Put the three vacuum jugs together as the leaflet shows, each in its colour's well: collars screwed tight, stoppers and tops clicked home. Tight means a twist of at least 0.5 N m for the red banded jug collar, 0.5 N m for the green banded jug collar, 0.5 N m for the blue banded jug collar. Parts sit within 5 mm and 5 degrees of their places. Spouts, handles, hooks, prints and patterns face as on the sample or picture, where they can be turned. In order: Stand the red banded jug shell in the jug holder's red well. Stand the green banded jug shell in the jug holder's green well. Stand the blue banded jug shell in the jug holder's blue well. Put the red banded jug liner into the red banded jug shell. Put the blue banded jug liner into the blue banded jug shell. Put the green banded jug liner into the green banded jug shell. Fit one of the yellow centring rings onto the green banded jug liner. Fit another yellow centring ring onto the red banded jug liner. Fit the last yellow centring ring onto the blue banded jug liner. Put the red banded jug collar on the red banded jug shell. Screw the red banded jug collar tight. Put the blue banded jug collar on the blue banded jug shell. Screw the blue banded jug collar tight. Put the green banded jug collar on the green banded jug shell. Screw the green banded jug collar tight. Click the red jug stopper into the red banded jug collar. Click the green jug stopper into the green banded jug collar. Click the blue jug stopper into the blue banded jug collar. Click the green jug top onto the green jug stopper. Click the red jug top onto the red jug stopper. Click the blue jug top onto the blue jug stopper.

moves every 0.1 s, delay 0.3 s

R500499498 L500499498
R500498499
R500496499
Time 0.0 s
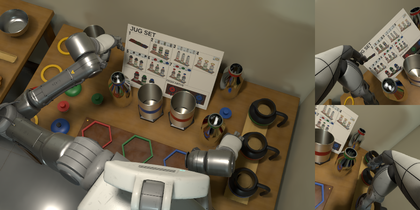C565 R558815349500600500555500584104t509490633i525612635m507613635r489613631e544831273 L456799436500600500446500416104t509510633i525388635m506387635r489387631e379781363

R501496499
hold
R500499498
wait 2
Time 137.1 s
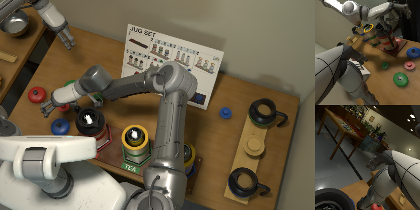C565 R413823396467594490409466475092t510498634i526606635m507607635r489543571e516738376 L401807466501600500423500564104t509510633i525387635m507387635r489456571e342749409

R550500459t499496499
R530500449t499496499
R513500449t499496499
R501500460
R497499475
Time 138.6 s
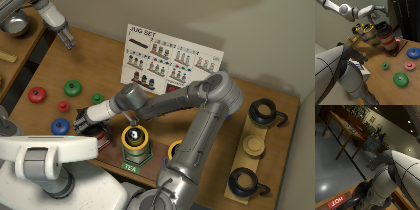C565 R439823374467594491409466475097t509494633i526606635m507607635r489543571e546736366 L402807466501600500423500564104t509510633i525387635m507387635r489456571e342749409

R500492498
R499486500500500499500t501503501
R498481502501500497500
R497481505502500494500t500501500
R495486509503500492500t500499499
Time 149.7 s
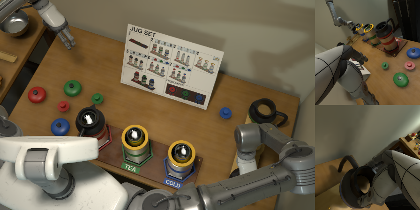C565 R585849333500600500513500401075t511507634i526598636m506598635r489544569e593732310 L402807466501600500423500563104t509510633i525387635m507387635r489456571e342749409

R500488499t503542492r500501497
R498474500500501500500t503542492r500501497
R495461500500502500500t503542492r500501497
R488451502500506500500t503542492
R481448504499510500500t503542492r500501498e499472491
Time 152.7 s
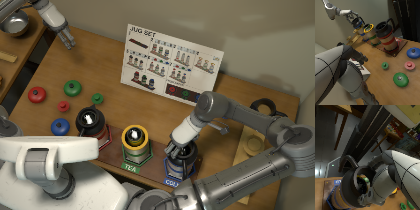C565 R524818354501600499416500445075t511507634i526597636m507598635r489547560e589720319 L402807466501600500423500563104t509510633i525387635m507387635r489456571e342749409

R500507498t501542492
R500505499t501542492
Rt501542492
Rt501542492
Rt501542492
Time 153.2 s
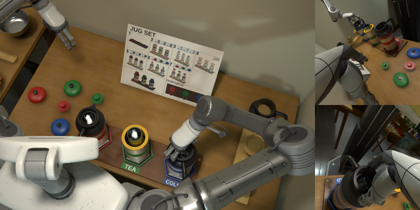C565 R523824354501600499416500445075t511507634i526597636m507598635r489547560e588724321 L402807466501600500423500563104t509510633i525387635m507387635r489456571e342749409

Rt501542492
R500500499501501500500t501542492
R500500499501506500500t501542492
R501500499500513500500t500542492
R501500498500524500500t500542492
R501500498500534500500t500542492
R501500497500537500500t500542492
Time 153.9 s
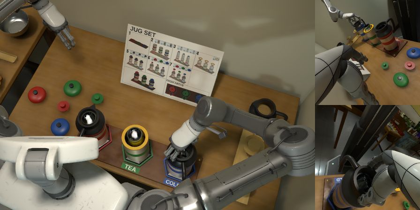C565 R523824354501600499413500450075t511507634i526597636m507598635r489547560e589724318 L402807466501600500423500564104t509510633i525387635m507387635r489456571e342749409

R500500497500537500500t500542492
R500500497500537500500t500542492e506490476
R500500497500537500500t500542492
R500500497500529500500t500542492
R500500497501519500500t500532496i498483500m500484499
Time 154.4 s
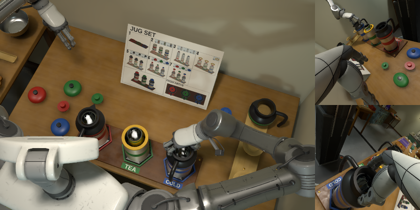C565 R524824354500600498400500508075t511507634i526597636m507598635r489547560e594722304 L402807466501600500423500563104t509510633i525387635m507387635r489456571e342749409

R500499498500510500500t500511500i499494500m500494500
Rt500499500i500501500m500501500
R500499498
Ri500501500
Rt500500499m500501500
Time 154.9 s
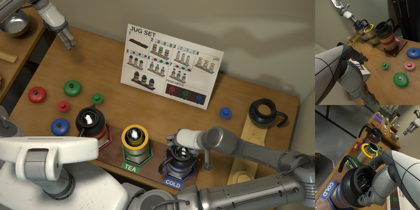C565 R524824353499600498411500545076t511506634i526598636m507599636r489547560e594718300 L402807466501600500423500563104t509510633i525387635m507387635r489456571e342749409

R500498498t500498500i500502500m500502500
R499495497501499500500t499493500i500507500m500506500r500499503
R498491495501497501500t498490500i499508501m500510500r500497506
R494484492501492502500i499508500m500507500r500497507
R490479487502486504500t500497500i499503500m500502500r500498507
R486476482503480507500
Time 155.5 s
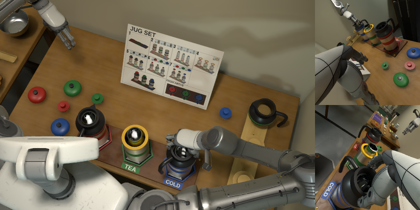C565 R523823353499600499410500544089t510500634i527605636m507605635r489546562e594717299 L402807466501600500423500564104t509510633i525387635m507387635r489456571e342749409

R483478476503474510500t500501500i500498500m500498500r500500503
R480484473502470512500i500498500m500498500
R478492472500467513500i500498500m500498500r500500501
R478503473498468512500
R479511476498471511500
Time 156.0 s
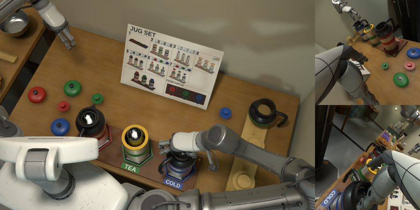C565 R516812344488599501401488511097t510495634i525608636m507608635r489543571e596721291 L402807465501600500423500563104t509510633i525387635m507387635r489456571e342749409

R483517480497476509500
R487519484497481507500
R491516489498488505500
R495511493499493502500
R498505496
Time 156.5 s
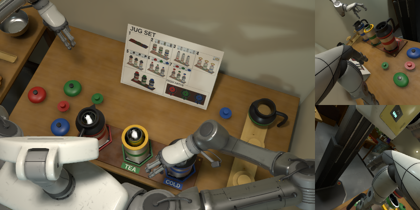C565 R505816332472595488412469463096t510495634i525607636m507607635r489543571e595733305 L402807466501600500423500564104t509510633i525387635m507387635r489456571e342749409

R499501498500499500500
hold
hold
R495501503
R488501510
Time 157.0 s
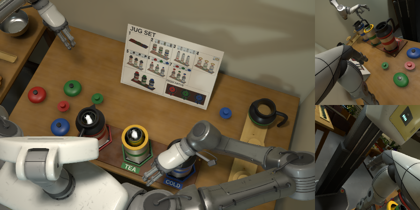C565 R503820329470594483417465455096t510495634i525607636m507607635r489543571e594737308 L402807466501600500423500563104t509510633i525387635m507387635r489456571e342749409

R481501523501499500500
R478500536
R487500550500498500500
R502500559500498500500e481501538
R525500556501498500500e488498523
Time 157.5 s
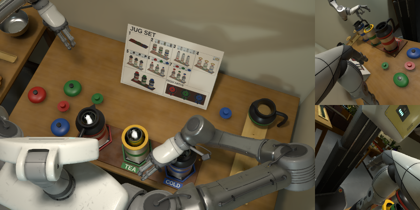C565 R497821339470594484418466454095t510496634i525607636m507607635r489543571e589740319 L402807465500600500423500563104t509510633i525387635m507387635r489456571e342749409

R544500543501498500500e496498507
R559500520501498500500t500498500e505496492
R565500498501498499500t500497500
R560501473501498499500
R548500453500498499500
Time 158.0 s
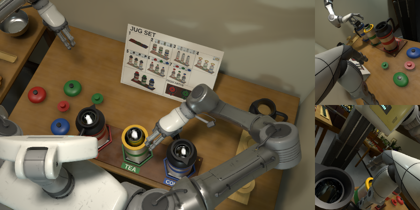C565 R511821363470594482420465451094t510497634i525607636m507607635r489543571e585739327 L402807466501600500423500564104t509510633i525387635m507387635r489456571e342749409

R526501439500498499500t500498499
R503500434500498499500
R477500440499497500500e508494474
R457500452499497500500e502500494
R443500474499498500500t500503501
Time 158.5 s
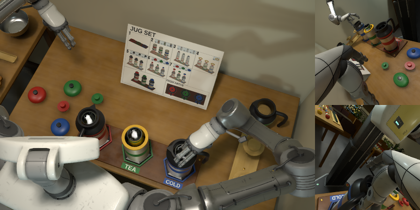C565 R530821340472594483421467448098t509493633i525607636m507607635r489543571e595734305 L402807465501600500423500563104t509510633i525387635m507387635r489456571e342749409

R437499497499498500500
R441499522499498501500t501504501
R453499541500498501500t501505501
R474499556500498501500
R497499561500498501500
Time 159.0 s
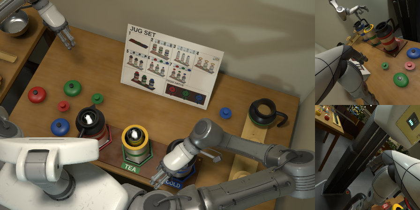C565 R503822331473594480423467445098t509493633i525607636m507607635r489543571e591738315 L402807466500600500423500563104t509510633i525387635m507387635r489456571e343749409

R523500556501498501500e487500522
R544500545e495495509
R559500523501498500500t500498500
R565501501t499497500
R560501475501498499500t499496499
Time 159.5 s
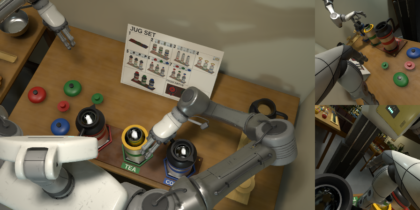C565 R505822360473594479426465443092t510499634i525607636m507607635r489543571e582740332 L401807466501600500423500564104t509510633i525387635m507387635r489456571e342749409

R549501455501497499500t499496499
R527500440500497499500t499496499
R505500435e515488461
R479500440499498499500
R458499451499498500500t500501500
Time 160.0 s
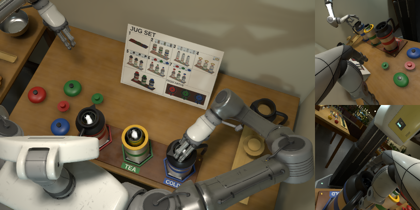C565 R532822346474594479428466439097t509494634i525607636m507607635r489543571e592736313 L402807466501600500423500563104t509510633i525387635m507387635r489456571e342749409

R443499472
R437499495t501504501
R440499521
R451499541t501505501
R472500556e474509550
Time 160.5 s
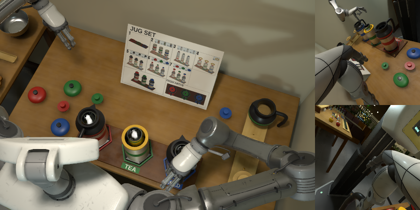C565 R511822327475594478429467438099t509492633i525607636m507607635r489543571e592737312 L402807465501600500423500563104t509510633i525387635m507387635r489456571e342749409

R494500562e478504538
R520499557
R541499546
R558500525t500498499
R564501503t500497499
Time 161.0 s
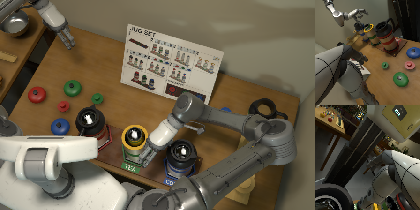C565 R500822354474594477430465438092t510499634i525607636m507607635r489543571e581742334 L401807466501600500423500564104t509510633i525387635m507387635r489456571e342749409

R561501478t499496499
R550501458t499496500
R530500449t499496500e518487461
R513500449
R501499462
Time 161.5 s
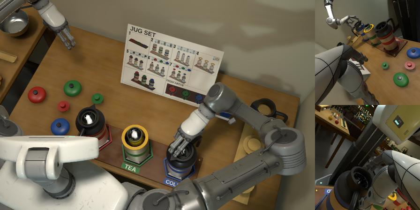C565 R530823353474594478430466438095t510496634i525607636m507607635r489543571e589738320 L402807466501600500423500564104t509510633i525387635m507387635r489456571e342749409

R496500476t500501500
R496500489t500502500
R499500495
R500499498t500503500
hold
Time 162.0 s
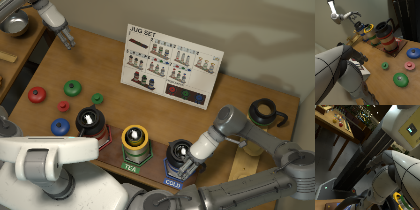C565 R532823337474594478430466438098t509493633i525607636m507607635r489543571e594735308 L402807466501600500423500563104t509510633i525387635m507387635r489456571e342749409

Rt501504501
R500495498
R500490499
R499485501501499499500
R497482503502498498500
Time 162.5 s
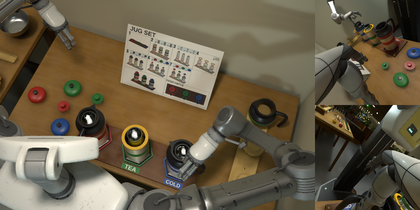C565 R532822336474594477430466438097t509494633i525607636m507607635r489543571e594734307 L402807466501600500423500564104t509510633i525387635m507387635r489456571e342749409

R494480508504496496500t500499500
R490483514506493493500
R487492521509490491500
R484502525512488490500
R485513524512489490500
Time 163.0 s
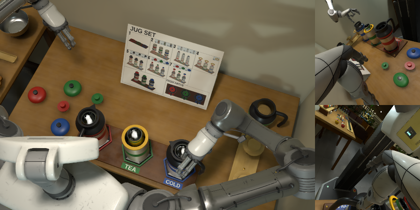C565 R530814340481596481432474432095t510496634i525607636m507607635r489543571e593728310 L402807465501600500423500563104t509510633i525387635m507387635r489456571e342749409

R488521520510491492500t500501500m500499500
R492523512507493495500t501505500i500496500m500495500e488508525
R495521506505496497500t501508500i500493500m500492500e491506518
R498516502503498498500t502510500i500491499m500490500e494508511
R500511500t500498500i500490500m500489500e497507506
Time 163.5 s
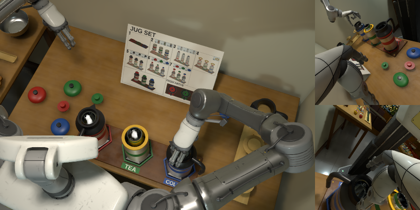C565 R524821352499600497443497418092t510497634i525606636m507605635r489543571e586728326 L402807466501600500423500564104t509510633i525387635m507387635r489456571e342749409

R500506499i500490500m500489500
Ri500490500m500501500
R501500499501500500500t501522500i500493500m500493499r500500499
Rt503544496i499486499m500484497r500500497
Rt505558488i498476497m500475494
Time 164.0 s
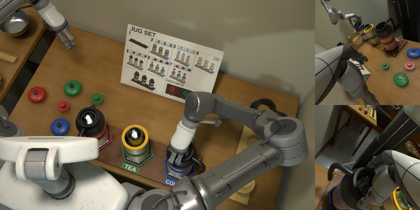C565 R523826353500600499445500417079t510498634i526592636m507594636r489543571e585730329 L402807466501600500423500563104t509510633i525387635m507387635r489456571e342749409

Rt504554489i497473497m500474494r500500497
R500499498500501500500t504554488i497471496m499472493r500500497
R500500498500508500500t504554488r500500497
R501500498500518500500t504554487r500500497
R501500498500529501500t504554487m500472493r500501497
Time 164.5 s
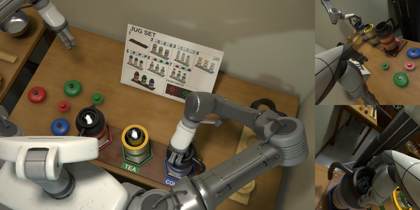C565 R523827353501600500444500417074t511504634i526594636m507594635r489544567e585730328 L402807466501600500423500564104t509510633i525387635m507387635r489456571e342749409

R501500498500536501500t504554487r500501497
R501500497500542500500t504554488r500501497
R500499497500544500500t504554488r500501498
R500500497501542501500t504554488
R501500497501537501500t504554488r500502499
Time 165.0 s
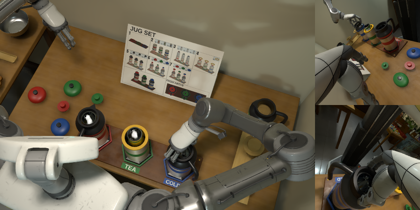C565 R523827353501600499410500456074t511504634i526594636m507594635r489545562e591731315 L402807466501600500423500563104t509510633i525387635m507387635r489456571e342749409

R500499497500528500500t504554488
R500500498500520500500t504554488
R500500499501515500500t504554488
R500500498501512500500t504554488
R500500497500510500500t504554488
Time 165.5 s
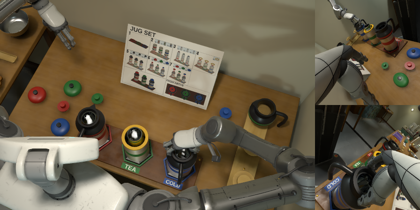C565 R523827353500600500401500513074t511504634i527593636m507594635r489547560e595729301 L402807466501600500423500563104t509510633i525387635m507387635r489456571e342749409

R500500498500509500500t504554488
R500500498500510500500t504554488
R500499497500510500500t504554488
R500499497500511500500t504554488
R500500498500511500500t504554488
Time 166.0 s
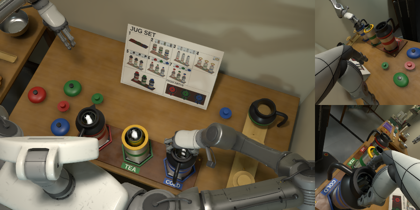C565 R523827353500600500405500530074t511504634i527593636m508594635r489547560e596727298 L402807466501600500423500564104t509510633i525387635m507387635r489456571e342749409

R500500498500509500500t504554488
R500499497500507500500t504554488
R500499498500499500500t504554488
Rt504554488
Rt505554488
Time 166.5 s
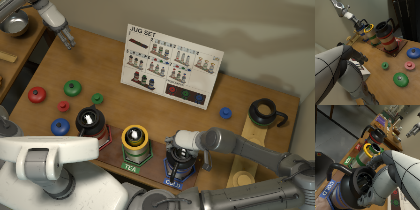C565 R523827353500600500408500540074t511504634i529593636m509594635r489547560e596725298 L402807466501600500423500563104t509510633i525387635m507387635r489456571e342749409

Rt505554488
Rt505554488
Rt501529498i498485499m499486498
R500498499t500501500i499500500m500499500
Rt500499500i500501500m500501500
hold
Rt500501500i500501500
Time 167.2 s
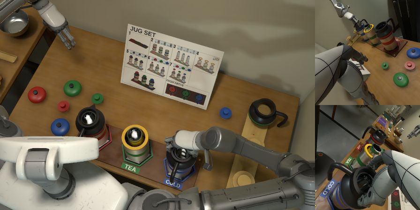C565 R523827353500600500407500537075t511503634i527594636m507595635r489547560e596726298 L402807466501600500423500564104t509510633i525387635m507387635r489456571e342749409

Rt500501500m500501500
Rt499497500i500505500m500504500
Rt499494500i499509500m500508500r500498505
Rt499493500i499510500m499510500
Rt499496500i499506500m499506500r500499506
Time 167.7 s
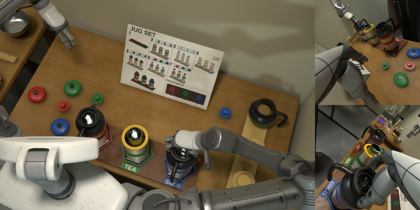C565 R523826353500600500408500538081t510501634i527597636m507598635r489547560e596725298 L402807466501600500423500564104t509510633i525387635m507387635r489456571e342749409

Rt500499500i499502500r500499506 Lt500497501i500501500m500501500
R500495499t500501500r500499505 L500499496t501493501i500504501m500505500
R501490499500501500500 L499499493500501500500t502490500i500507500m500508500
R507484503500504500500r500499502 L497504486500502500500t502489500i500509500m500510500
R514480507500509500500 L496512480500504500500t502490500i500510500m500510500
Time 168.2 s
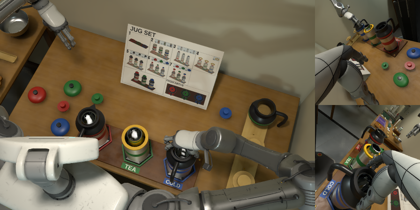C565 R523826353500600500408500539096t509495634i526607636m507607636r489544570e596725298 L402807465501600500423500564102t509507634i525389635m507389635r489456571e342749409

R523480513500515500500 L495526472500505500500t502490500i501510500m500510500
R532484518500521500500 L494538466500506500500t502490500i501510500m500511500
R541493524500527500500 L493546463500506500500t502490500i500510500m500511500
R548504529500532500500 L493550463500506500500t502489500i500510500m500511500
R551511531500534499500 L494551464500506500500t502490500i500511500m500511500e492518488
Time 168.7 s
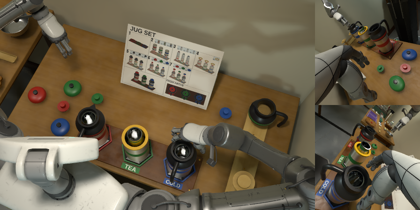C565 R532817359500600500418500557096t510495634i526607636m507607636r489543572e596718290 L399817454500600500428500569068t512490634i526406635m507405635r489456571e336752404

R552515531501534499500 L494551464500506500500t500497500i500506500m500506500e494518489
R554516533501536499500 L493552463500507500500t500497500e495521488
R556518534501537499500 L492553462500507500500t500502500i500502500m500501500e497524488
R556516534501537499500e489489543 L493547466500506500500t500498500i500504500m500503500
R554516533500536498500e489497542 L495537473500504500500t500497500i500503500
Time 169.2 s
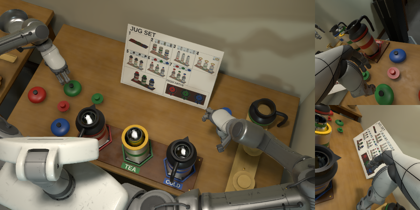C565 R559822375499600499466500594096t510495634i526607636m507607636r489543572e595714294 L396845435500600500436500577044t514479634i526418636m507419635r489456571e330762396

R554516531500535498500e490505539 L497525481500503500500t500501500i500501500m500500501
R554517530500535498500e491511535 L498516487500502500500t500499500i500501500m500501500
R553517530500535498500e491517534 L499508493t500494499i500504499m500503499
R551516530500534498500e490521534 Lt500501500i500501500m500501500
R545514527500530497500e490523531 Lt500501500i500499500
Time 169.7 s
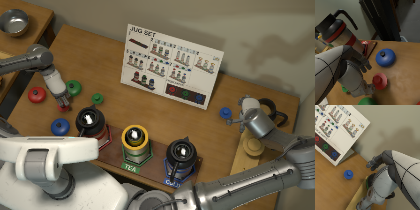C565 R587831393498600500530501596096t510495634i526607636m506607636r489543572e590714312 L394863423500600500442500582041t514478634i526422636m507421636r489456571e329770391

R537512522500525497500e490522527 Lt500501501
R525509515500518498500e492519520
R516506509500512498500e494515514 L500499498t500499500
R508503504500507498500e495510511 L500499498
R503500501501503499500
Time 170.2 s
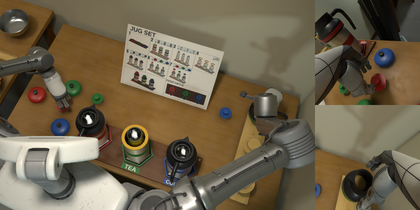C565 R609838406499600500571501570096t510495634i526607636m506607636r489543572e586723326 L394864422500600500442500582038t514476634i526422635m507422636r489456571e329770391

hold
hold
R499500499
hold
hold
